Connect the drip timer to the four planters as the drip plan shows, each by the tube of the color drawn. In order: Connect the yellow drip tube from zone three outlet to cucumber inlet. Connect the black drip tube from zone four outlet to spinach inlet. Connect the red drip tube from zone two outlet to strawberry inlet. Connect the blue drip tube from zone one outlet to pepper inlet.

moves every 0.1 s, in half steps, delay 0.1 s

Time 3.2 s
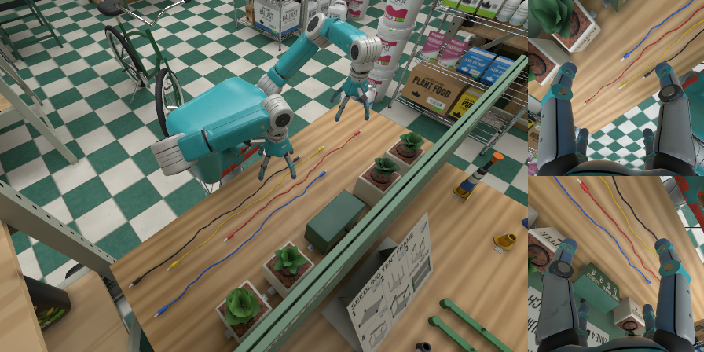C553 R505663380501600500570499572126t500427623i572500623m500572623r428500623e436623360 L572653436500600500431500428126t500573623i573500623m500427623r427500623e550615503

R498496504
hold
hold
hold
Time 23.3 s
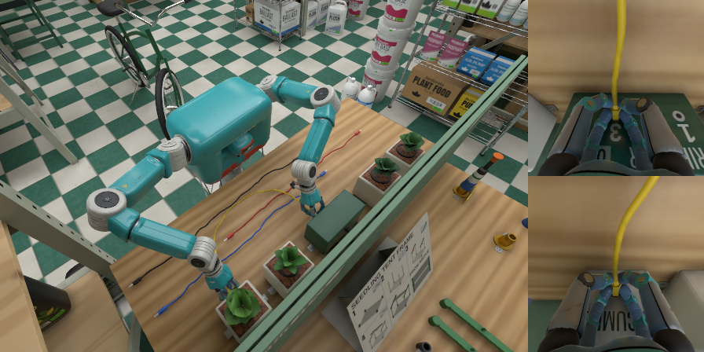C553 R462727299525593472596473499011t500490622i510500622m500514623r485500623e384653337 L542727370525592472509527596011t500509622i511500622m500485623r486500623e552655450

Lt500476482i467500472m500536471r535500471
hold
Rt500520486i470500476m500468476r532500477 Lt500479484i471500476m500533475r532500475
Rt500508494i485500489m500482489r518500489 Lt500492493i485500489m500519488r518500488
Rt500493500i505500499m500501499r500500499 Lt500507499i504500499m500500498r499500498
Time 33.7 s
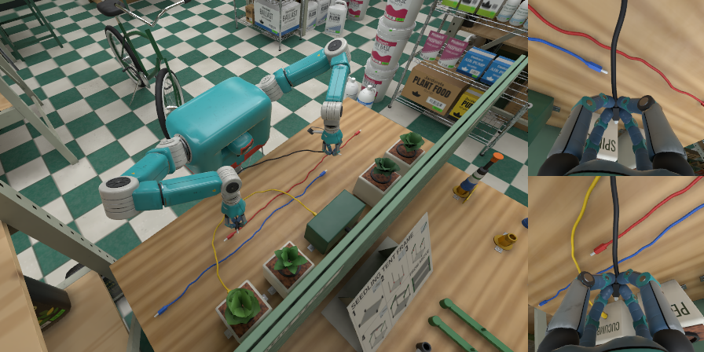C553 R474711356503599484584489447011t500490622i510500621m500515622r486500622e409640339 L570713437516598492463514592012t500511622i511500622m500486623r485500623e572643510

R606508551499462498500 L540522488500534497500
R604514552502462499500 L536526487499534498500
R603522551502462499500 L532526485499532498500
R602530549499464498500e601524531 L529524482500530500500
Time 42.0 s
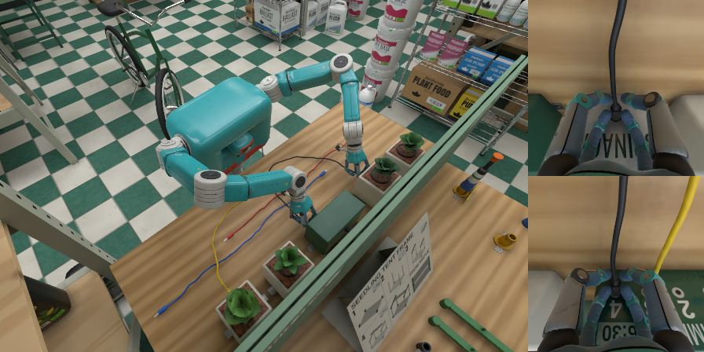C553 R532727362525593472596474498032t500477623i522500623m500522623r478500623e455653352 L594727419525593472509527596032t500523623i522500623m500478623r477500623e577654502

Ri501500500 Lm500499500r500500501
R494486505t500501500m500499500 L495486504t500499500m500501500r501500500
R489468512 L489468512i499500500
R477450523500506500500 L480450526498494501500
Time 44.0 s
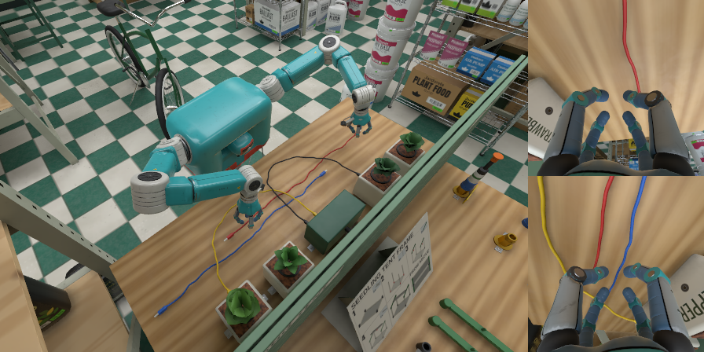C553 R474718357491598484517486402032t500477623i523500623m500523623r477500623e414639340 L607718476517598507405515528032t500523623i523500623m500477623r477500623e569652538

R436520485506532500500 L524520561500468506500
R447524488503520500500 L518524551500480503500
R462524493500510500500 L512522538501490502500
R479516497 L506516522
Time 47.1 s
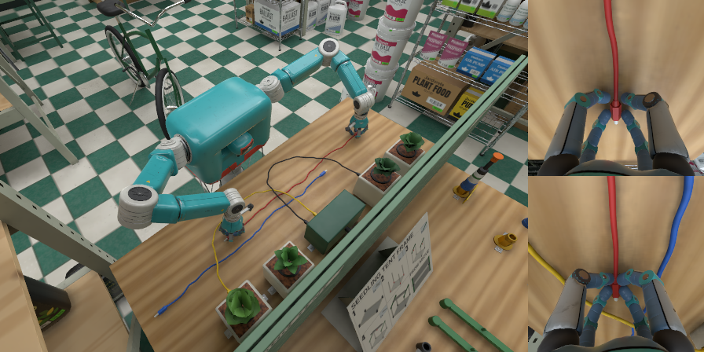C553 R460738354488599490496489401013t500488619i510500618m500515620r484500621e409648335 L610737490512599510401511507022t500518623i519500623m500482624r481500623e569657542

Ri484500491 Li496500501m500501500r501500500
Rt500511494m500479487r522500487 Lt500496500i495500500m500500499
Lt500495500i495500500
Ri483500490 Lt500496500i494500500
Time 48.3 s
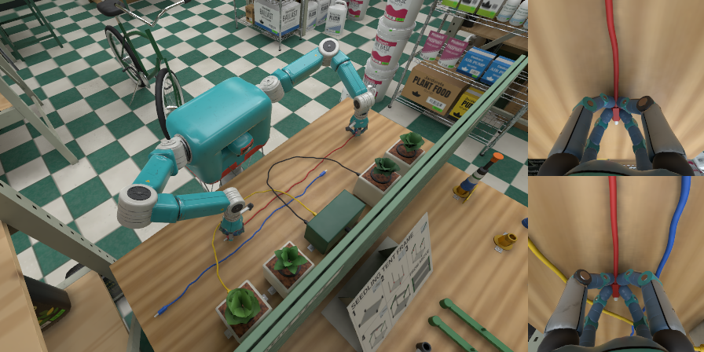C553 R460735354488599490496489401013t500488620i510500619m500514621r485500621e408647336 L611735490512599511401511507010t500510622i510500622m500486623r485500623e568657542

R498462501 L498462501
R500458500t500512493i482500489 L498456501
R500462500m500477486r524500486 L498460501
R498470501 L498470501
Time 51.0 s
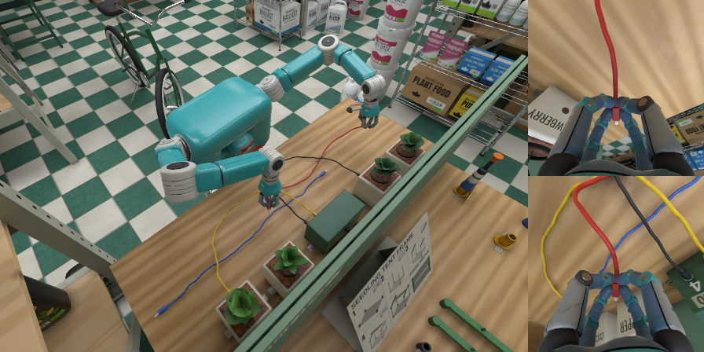C553 R502711376499599485568490428012t500489621i510500620m500514622r485500622e444639351 L614711474516599498436512576011t500510622i510500622m500486623r485500623e569651537

R578502543499452498500 L506520471500546500500
R577506545500452500500 L506524473499544498500
R575514543502452499500 L506530479499544498500
R574524539502454499500 L508528482500544500500
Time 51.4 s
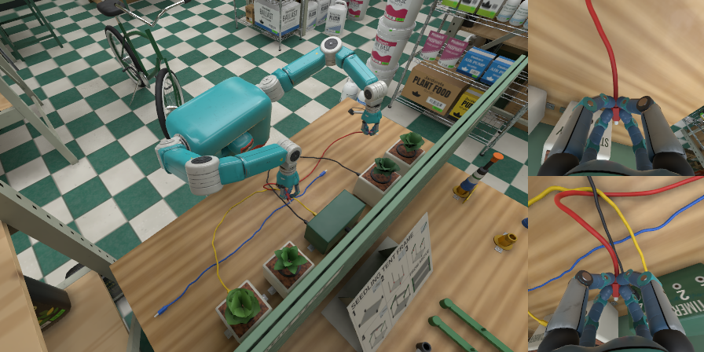C553 R520712385504599485589490456012t500489621i510500620m500514622r485500622e458644358 L616716468515599493465512593011t500510622i510500622m500486623r485500623e571653533

R571532536500454500500 L511526479500544500500
R568540523499460498500 L516520478499540498500
R565542507500468497500t500514491i479500486m500475483r526500483e539542529 L517518480500534497500
R555536489502478499500t500513492i481500487m500476485r525500484 L519516476502526499500
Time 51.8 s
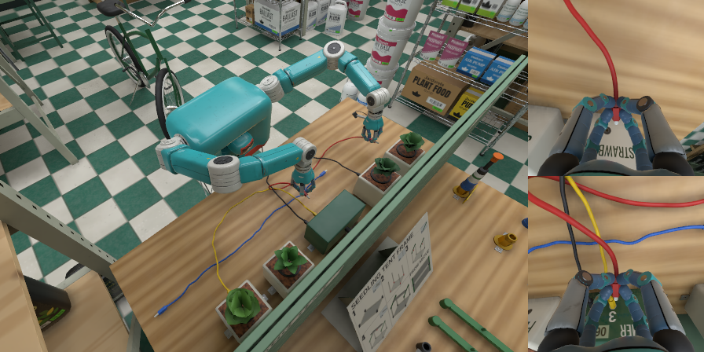C553 R535720391509599487598489486012t500489621i510500620m500514622r485500622e468654366 L619722463512599489495512599011t500510622i510500622m500486623r485500623e574655528

R541526477500488500500t500514491i479500486m500475483r526500483 L522516473500518500500
R530518476t500513492i481500487m500476485r525500484 L520512477500510500500e509502465
R518510484 L512506484e506500473
R506502492 L506500492
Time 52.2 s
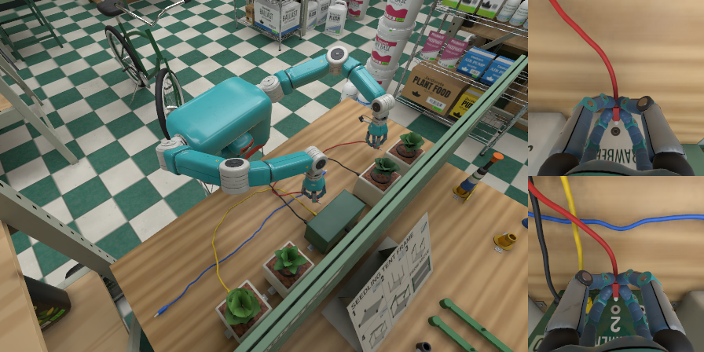C553 R544726386510599488599490495012t500489621i510500620m500514622r485500622e472660368 L623726458511599488507511599011t500510622i510500622m500486623r485500623e576656521

hold
hold
hold
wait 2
R505496493 L503498495
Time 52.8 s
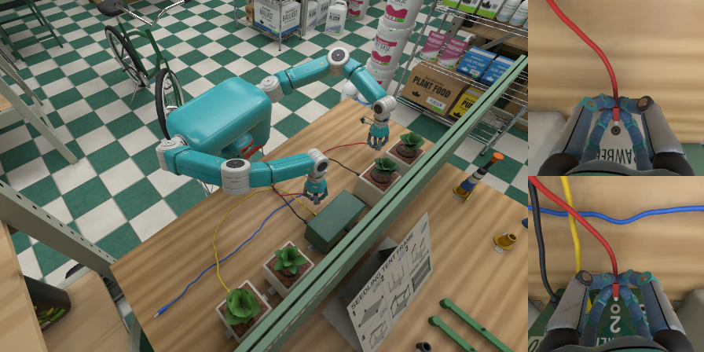C553 R545727386510599488599489494012t500489621i510500620m500514622r485500622e472660368 L624726457511599488507511599011t500510622i510500622m500486623r485500623e576657521

R511496485 L508498488
R512498484 L509498486
R512496487503500500500 L509498486
R509496489 L508498491
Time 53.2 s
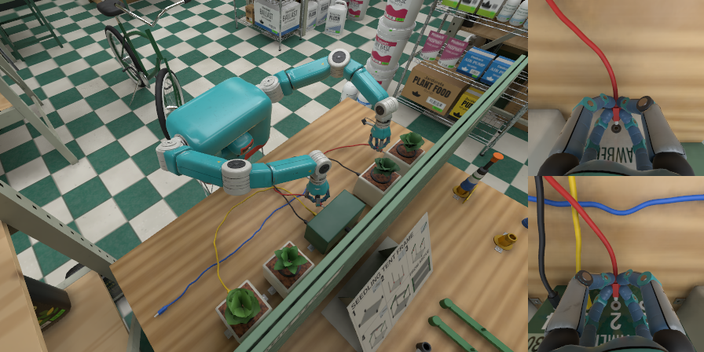C553 R547727383510599488599489494012t500489621i510500620m500514622r485500622e473662369 L626727455511599488507511599011t500510622i510500622m500486623r485500623e577658517

R508496491 L506496492
R509498492 L506496492
R508498493 L508498493
R506496492 L508498493
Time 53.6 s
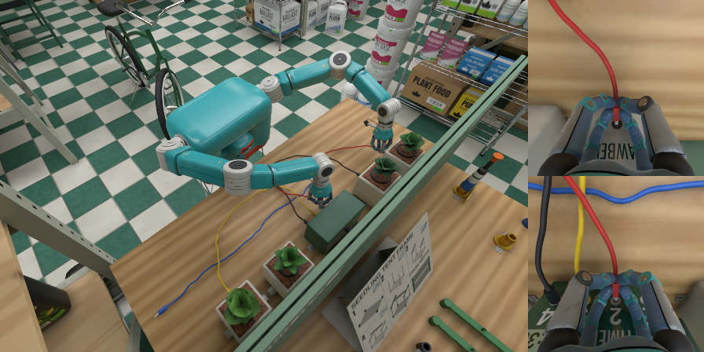C553 R549726381510599489599489494012t500489621i510500620m500514622r485500622e474664370 L627727453511599488507511599011t500510622i510500622m500486623r485500623e578658514

R508496493 L506496492
R509496492 L508496491
R509496492t500516490i478500484m500473481r528500481 L508498491
Rt500518488i475500481m500471478r531500478 L506498492
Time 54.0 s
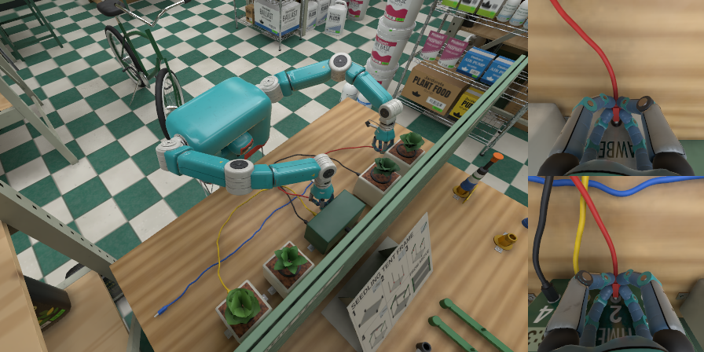C553 R550726379510599489599490494012t500489621i510500620m500514622r485500622e475665371 L629727451511599488507511599011t500510622i510500622m500486623r485500623e578659512

R505496496499500498500t500520486i472500478m500468475r533500474
hold
hold
R502498499491500492500t500517488i475500481m500470478r531500477 L502498499491500492500t500479485i470500476m500532476r532500476
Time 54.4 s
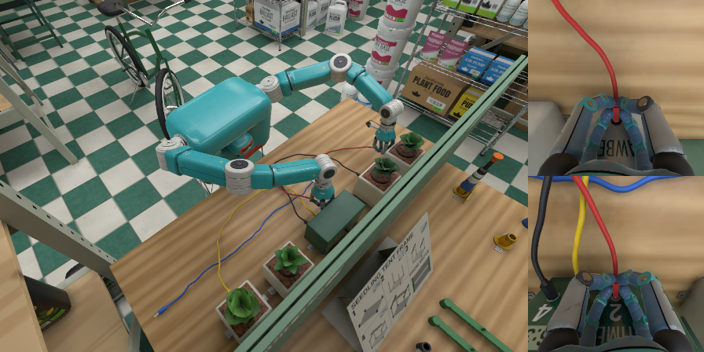C553 R550726379510599489599489494011t500490620i510500620m500514622r485500622e475665371 L629727451511599488506511599011t500510622i510500622m500486623r485500623e578659512

R500500500483500483500t500508495i486500492m500482489r519500489 L501500502481500485500t500489493i483500489m500520488r520500488
R498498504476498479500t500497502i502500501m500498499r503500499e484462490 L500500503477498480500t500502499i501500498m500503498r503500498
R497498505476498479500t500492503i508500503m500504501r497500501 L498500504477498480500t500507501i508500501m500496500r497500500
R497498503484498485500t500492503i509500503m500504501r497500500 L500500503484500485500t500508501i508500501m500496500r496500500
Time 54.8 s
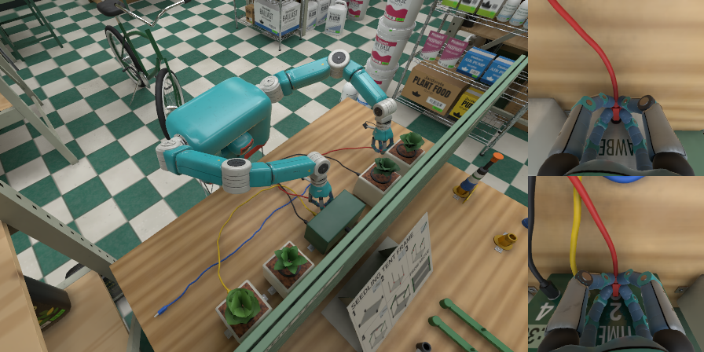C553 R550727379524593473597475498017t500485622i513500621m500516623r483500623e472659369 L629727451524593473509525596017t500515623i514500622m500484623r484500623e577659522

Rt500493503i509500504m500504501r498500500 Lt500507501i508500502m500496500
Rt500497501i504500502m500502501 L500498500t500503500i504500501
Rt500500499i501500500r499500500 Lt500499500i501500500r499500500
Rt500501499i499500499m500499500 Li499500500r501500500
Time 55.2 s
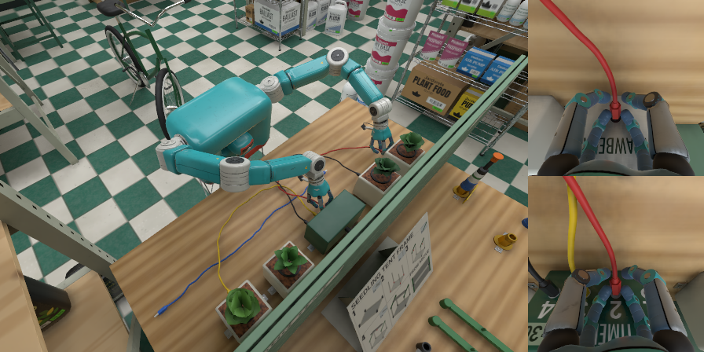C553 R550727379525593472596473499024t500481624i519500624m500519624r482500623e471658369 L629728451526593472509526596025t500519623i519500623m500481623r481500623e576659524

Lr501500500
Lm500501500
R497496503r501500500 L496496501i499500500
hold
L498496501
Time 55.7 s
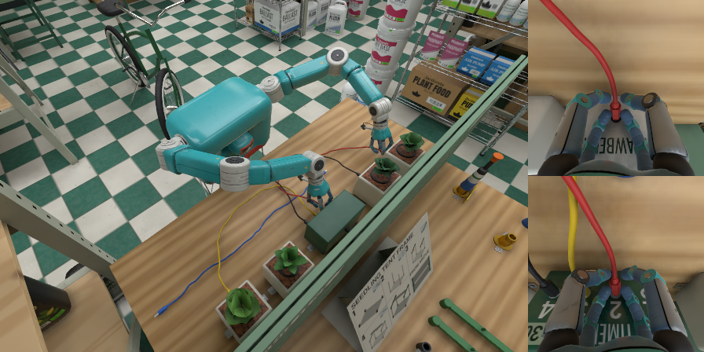C553 R550727379525593472596473499023t500482623i518500623m500518624r482500623e471657368 L629727451526593472509526596023t500518623i518500623m500482623r482500623e576658524

hold
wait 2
Rt500505500i495500500m500494499r505500500 Lt500495500i495500500m500505500r505500500
hold
Rt500505500i495500500m500494500r501500500 Lt500495500i495500500m500503500r505500500
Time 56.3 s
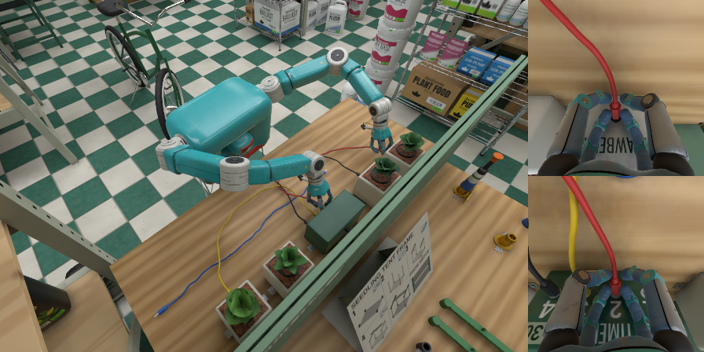C553 R550727379525593472596473499017t500485623i516500623m500515623r483500624e471657368 L629727451525593472509526596018t500514623i515500623m500483624r484500623e576658524

R500498503i495500500m500500499 Lt500495500i494500500m500499500r500500499
Rt500499500i495500500m500500499 Lt500498500i498500499m500502499r502500499
Ri495500500r500500499 Lt500490495i485500492m500517492r516500492
Rt500505498i494500497m500494498r507500497 Lt500482489i474500483m500528484r527500484
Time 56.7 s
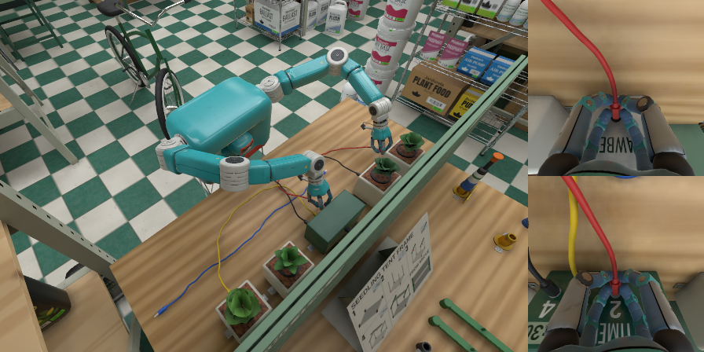C553 R550727379525593472596473499017t500484624i512500624m500515623r482500624e471657369 L629727451525593472509526596014t500512624i513500624m500484623r485500623e576658524

Rt500516492i481500487m500480489r522500488 Lt500481488i472500481m500529482r529500482
Rt500521488i474500480m500473482r529500482
Ri475500482 Li474500482
R503498497m500474483 L502498496
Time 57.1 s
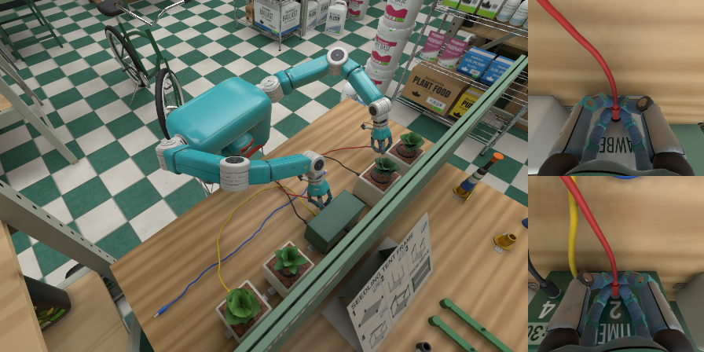C553 R550727379525593472596473499011t500488622i509500622m500513622r484500623e471658369 L629727451526593472509526596012t500510623i511500623m500485623r486500623e576658524

R509498489t500517489 L509498489
R517498480t500520487i473500479m500471479r530500479 L515498481498500501500t500480486i471500478m500531478r531500478
R526498472t500522485i471500476m500469476r533500476 L520498477t500478485i468500475m500534475r533500475
R526498469t500524483i468500472m500467473r536500472 L521498476t500476482i466500471m500536471r536500471
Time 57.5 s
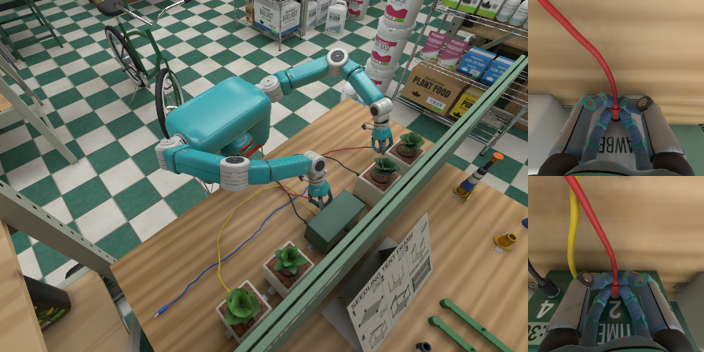C553 R551727378524593473597475499011t500488622i509500622m500513622r484500623e472660369 L630727450524593473508526596012t500510623i511500623m500485623r486500623e577659521

R521496476 L515498481499500498500
hold
hold
R517498480 L512498484
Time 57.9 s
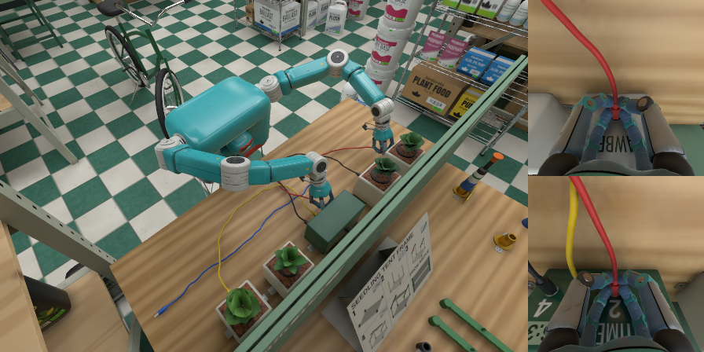C553 R551727378524593473597475499011t500488622i509500622m500513622r484500623e473660369 L630727450524593473508526596012t500510622i511500623m500485623r486500623e577660520

R509498489 L506498492
R500496497 L500498497
R495496504 L495498504e495490510
R492496507 L492498507
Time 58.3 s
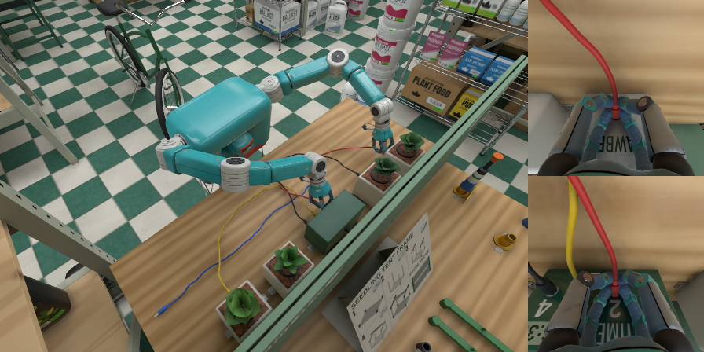C553 R551727378525593472596474499011t500489622i509500622m500513622r484500623e472659369 L630727450525593472509527596011t500510622i511500623m500485623r486500623e577658523

Rt500519488i474500480m500472480r530500480 Lt500478485i469500475m500534474r534500474
Lt500478484i468500474m500535473r535500473
Rt500521485i471500476m500469476r533500476 Lt500477483i467500472m500536471r536500471
Rt500523483i469500473m500466473r535500472
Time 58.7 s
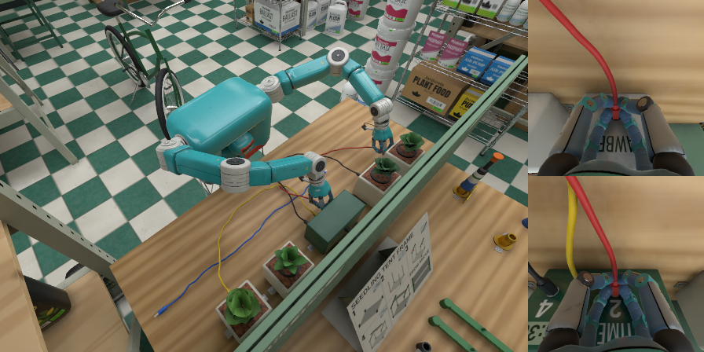C553 R551727378525593472596473499011t500489622i509500622m500513622r484500623e472658368 L630727450526592471509527596011t500510622i511500622m500485623r486500623e576658523

Rt500521485i471500476m500469476r533500475 Lt500479485i469500475m500534474r534500474
Rt500510493i484500488m500481488r521500487 Lt500490492i482500487m500521486r520500486
Rt500495499i504500499m500500498r502500497 Lt500506499i502500498m500502497r501500497
Rt500489501i513500501m500509500r494500500 Lt500513501i511500501m500493500r492500500
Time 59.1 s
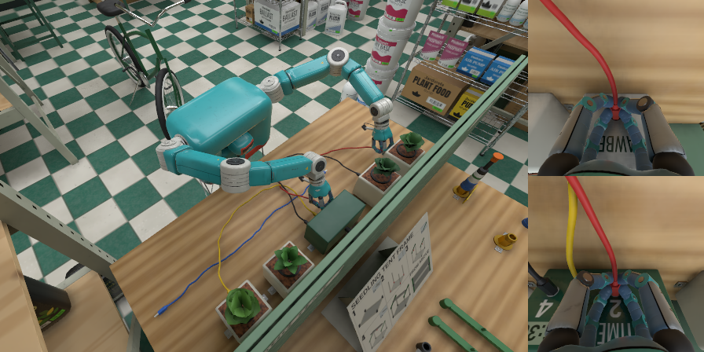C553 R551727378525593472596473499013t500487622i510500621m500514622r484500623e472658368 L630727450525592471509527596013t500511621i512500622m500485623r485500623e576658523

Rt500489502i515500502m500511501r493500500 Lt500513502i513500501m500492500r491500500
Rt500491502m500510502r493500501 Lm500491501r491500501
Rt500497501i505500501m500504501r497500501 Lt500503501i505500501m500496501r496500501
Li501500500m500499500r499500500
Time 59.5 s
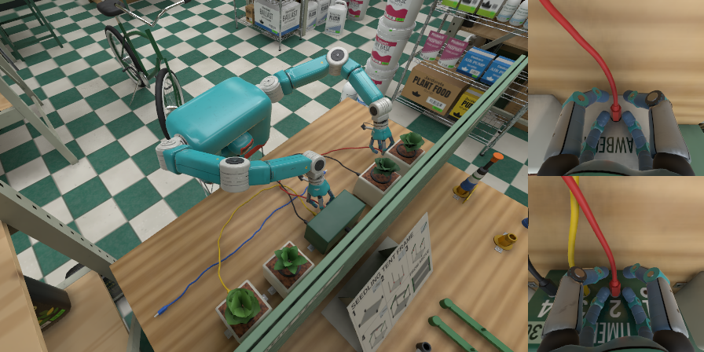C553 R550727379525593472596473499034t500476623i524500623m500524623r477500623e471658368 L629727451525593472509527596034t500523623i523500623m500476623r476500623e576658523

R495490504t500501500i499500500m500499500 L497490503t500499500m500501500r501500500
R489470512r501500500 L492480507i499500500
R476450521500502500500e484458500 L488466513
R454436532500504500500 L482454522500498500500
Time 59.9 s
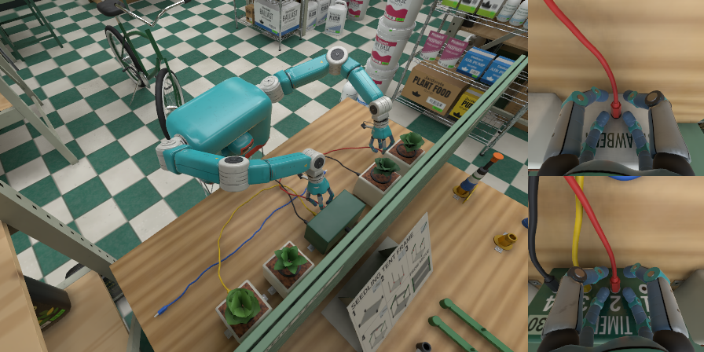C553 R547720382525593472596473498032t500477623i523500623m500523623r477500623e470654368 L628723453525593472508527596032t500523623i523500623m500477623r477500623e575657525

R429442520502510499500 L470450526500490500500
R405464483503518500500 L454456527500480503500
R392486443503528500500e423462437 L444468518501470507500
R390496426506534500500e416470435 L441480499501464507500
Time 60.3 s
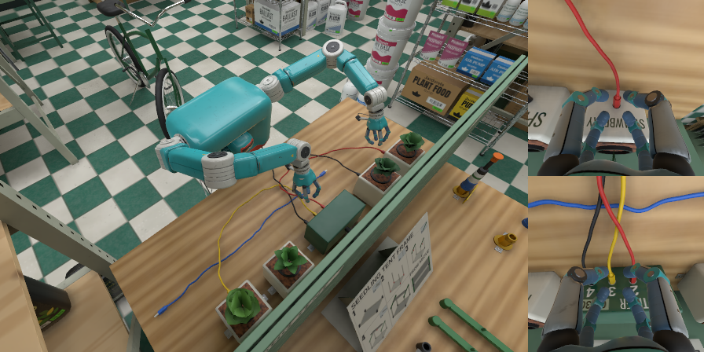C553 R529714378522593471595473486032t500477623i523500623m500523623r477500623e457643359 L620715457527593475495527596032t500523623i523500623m500477623r477500623e572653533

R393500424507538499500e413480438 L440492483501462507500
R395504420506540500500e412490442 L442498476501460507500
R395504420507540502500e408494447 L444500472501460507500
R396502421507540502500e404496454 L445500471501460507500
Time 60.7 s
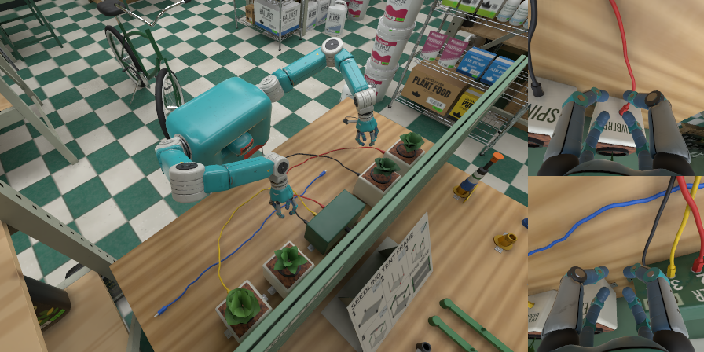C553 R506715361514595471587474458032t500477623i523500623m500523623r477500623e438640347 L607715452529595484466525591032t500523623i523500623m500477623r477500623e572650529

R396502421506538500500 L444502469499462508500
R394502422506538500500 L445502471498462507500
R396500424506540500500 L447500470500460506500
R394502422507540502500e395510483 L447502470501460507500e503482449
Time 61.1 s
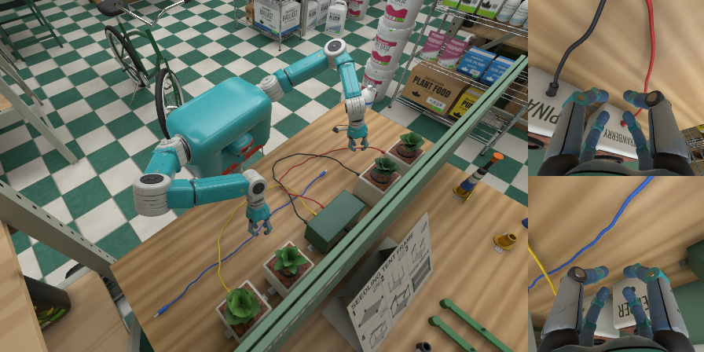C553 R484716344506596472571476433032t500477623i523500623m500523623r477500623e415641339 L596716446528596492440523577032t500523623i523500623m500477623r477500623e573648520

R396502421507538502500 L447502470501460507500
R396502421506538500500 L445502471501460507500
R396502421506540500500 L445502471499462508500
R395502420506540500500 L447502470498462507500
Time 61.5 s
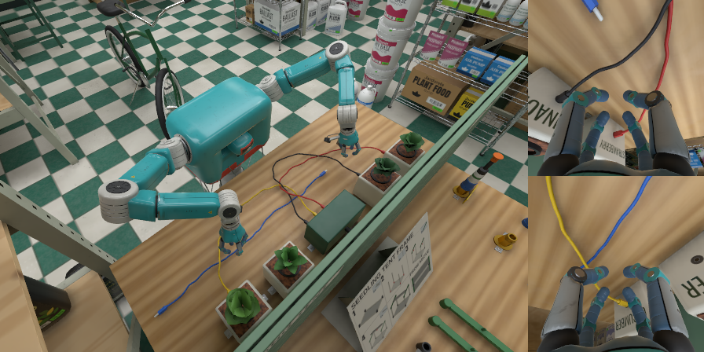C553 R461717327498597477548481415032t500477623i523500623m500523623r477500623e392646338 L584717440524597500420519556032t500523623i523500623m500477623r477500623e573645509

R396502421506538500500e417522515 L447502470500460506500
R396502421506538500500e424518519 L445502471501460507500
R396500421506538500500 L448502471501462507500
R394502422506540500500 L449504473500462506500
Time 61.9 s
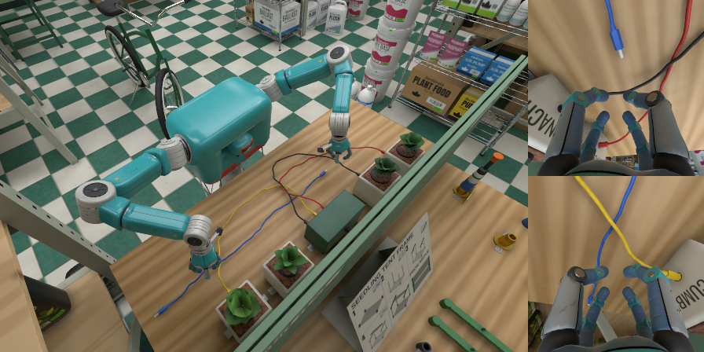C553 R438718310492598483522485404032t500477623i523500623m500523623r477500623e375651342 L573718433518598507406515531032t500523623i523500623m500477623r477500623e572644498

R399504424506536500500 L451508474500466506500
R400506426506530500500 L451512474500470506500e490496455
R412510433503522500500 L453516477500476506500e490498458
R426518446500512500500 L460518482500484503500
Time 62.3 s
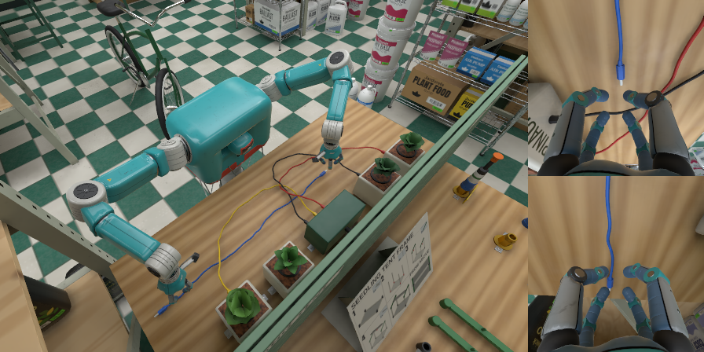C553 R417720294489599489499489401032t500477623i523500623m500523623r477500623e367655345 L562721427513599510401512508032t500523623i523500623m500477623r477500623e570643488

R444522461500506500500 L468520488
R463522476 L478516493500498500500
R481518487 L487510498
L494504500
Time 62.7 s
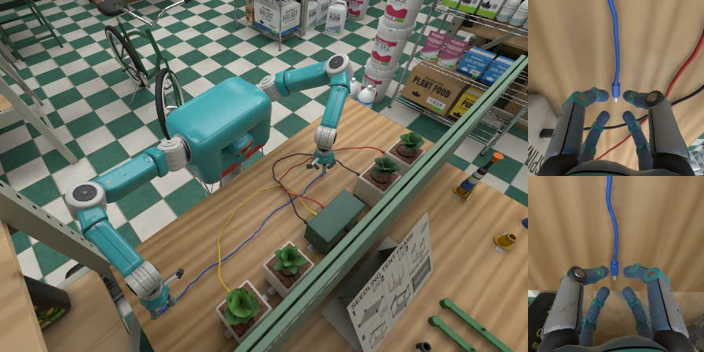C553 R408725288489599490497489401032t500477623i523500623m500523623r477500623e365656345 L557725425512599511401512505032t500523623i523500623m500477623r477500623e570644484

hold
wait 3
R498498501
L501498502
hold
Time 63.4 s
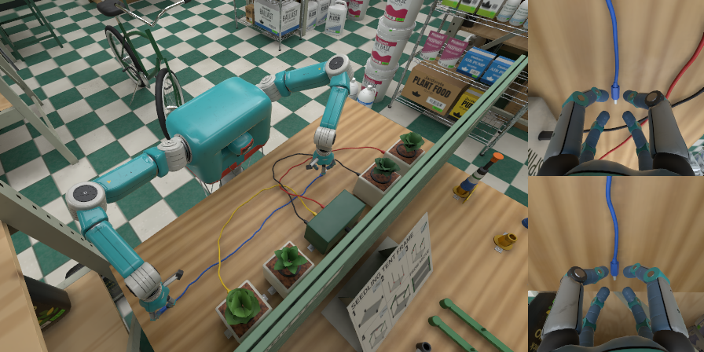C553 R408725288489599489497489401032t500477623i523500623m500523623r477500623e365656345 L557725425512599511401511505032t500523623i523500623m500477623r477500623e570645484

hold
hold
R497512500 L501512502
R496528501 L501528502
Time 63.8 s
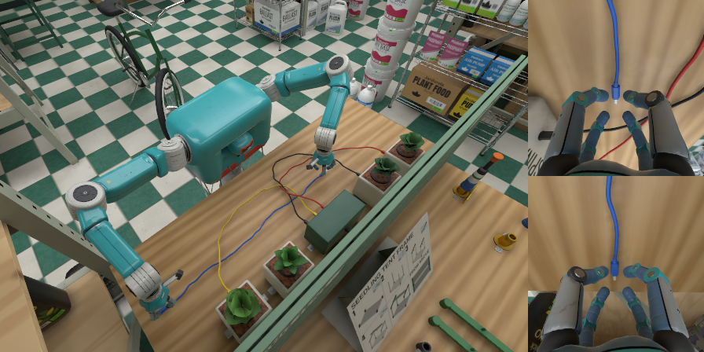C553 R408726288489599489497489401032t500477623i523500623m500523623r477500623e365657345 L558726425512599510401511505032t500523623i523500623m500477623r477500623e570645484

R496536501 L501536502
R496534501 L500536503498500501500
R497528503 L500530503
R500522503 L500524503
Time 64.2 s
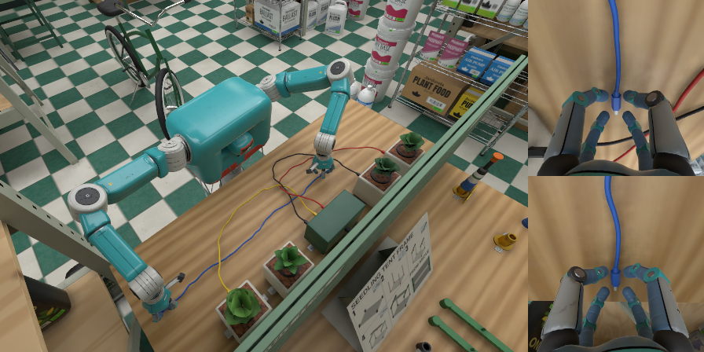C553 R407734288489599489497489401032t500477623i523500623m500523623r477500623e366658344 L558734426511599510401511505032t500523623i523500623m500477623r477500623e571649482

R498518501 L500518500
R500512500 L498512501
R498504501 L498504501
hold
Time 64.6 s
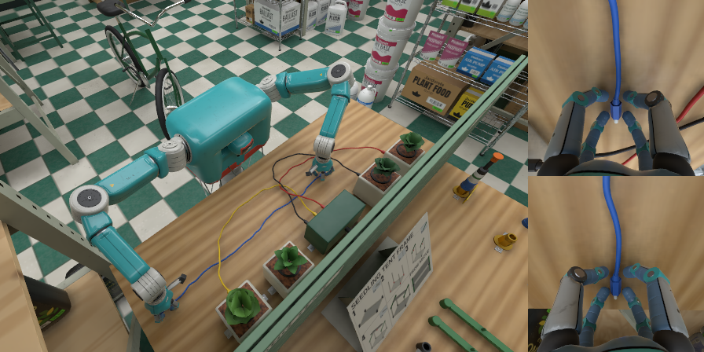C553 R407737288489599489497489401031t500478623i522500623m500523623r477500623e367658343 L558737426511599510401511505031t500522623i522500623m500477623r477500623e572651481

hold
Rt500505500i495500500m500495500r506500500 Lt500495500i495500500m500505500r505500500
hold
Rt500505500i495500500m500495500r506500500 Lt500495500i495500500m500505500r505500500
Rt500505500i495500500m500494500r506500500 Lt500495500i495500500m500505500r505500500
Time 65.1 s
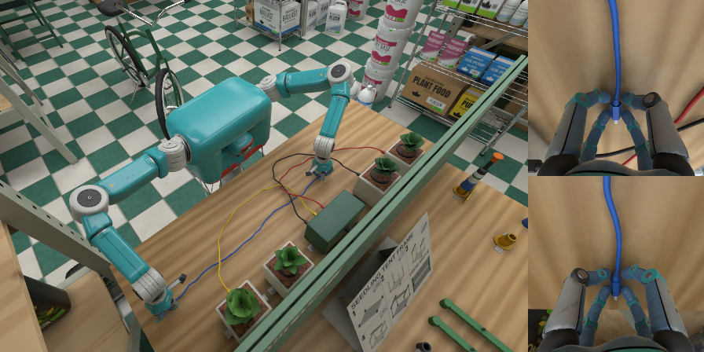C553 R407737288489599489497489401023t500482623i518500623m500519623r482500624e367658343 L558737425511599510401511505022t500517623i518500623m500481623r481500623e572651481

Rt500505500i495500500r506500499 Lt500496500i495500500m500505500r505500500
Rt500505500i495500500m500499499r501500499 Lt500496500i495500500m500501500r501500500
Rt500505500i495500500m500500499 Lt500499500i495500500
Rt500504498i493500497m500490496r510500496 Li499500500m500503499r503500499
Rt500506497i490500495m500487495r514500495 Lt500494497i492500496m500512495r512500495
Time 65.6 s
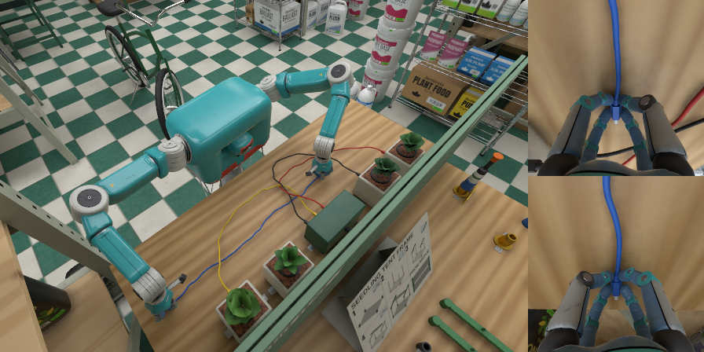C553 R407737288489599489497489401017t500487624i514500624m500518624r483500623e367658343 L558737425511599510401511505018t500514623i514500624m500483624r482500624e572651481

Rt500507496i489500494m500485494r514500494
R498498501t500506497i492500496m500489496r511500496 L498498501i492500495
R498494501 L498494501i492500496
R498486501 L500486500
R498476501 L500474500
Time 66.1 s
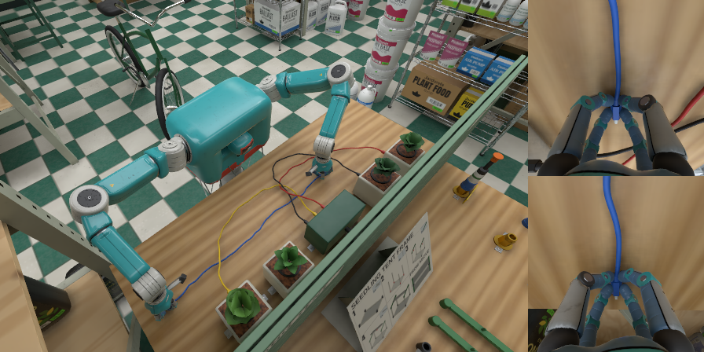C553 R407736288489599489497489401014t500488623i513500623m500515624r486500624e366658344 L558736425511599510401511505015t500513623i513500623m500485623r485500623e572651482

R500464500i490500495m500488494r512500494 L498464501i492500496e492478507
R500456500t500508496i489500494m500486493r513500493 L498458501t500493497i490500495m500511495r511500495
R498458501i487500493m500485492r515500492 L498458501t500492496i489500494m500513494r513500494
R498464501t500509495i486500493m500484492r516500492 L500464503i488500494m500514493r514500493
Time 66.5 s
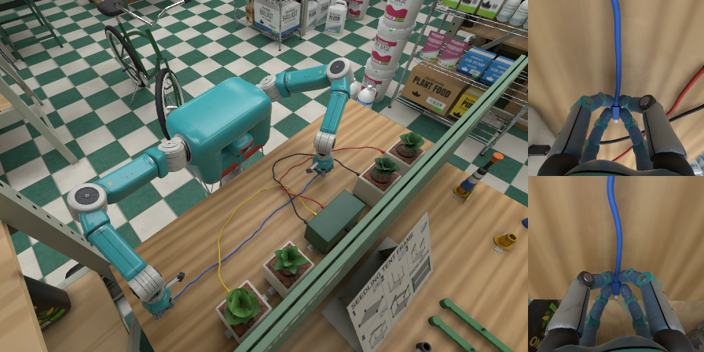C553 R407729288489599489497489401014t500488623i513500623m500515624r486500624e365657345 L558729425511599510401511505014t500513623i513500623m500485623r485500623e570646484

R498476501t500510495i485500492m500482491r517500491 L498476501t500491495i486500493m500515492r515500492
Rt500511494i484500491m500481490r518500490 L498488501t500490495i485500492m500516491r516500491
Rt500512493i483500490m500480489r520500489 Lt500489494i484500491m500518490r518500490
Ri482500489m500479488r521500488
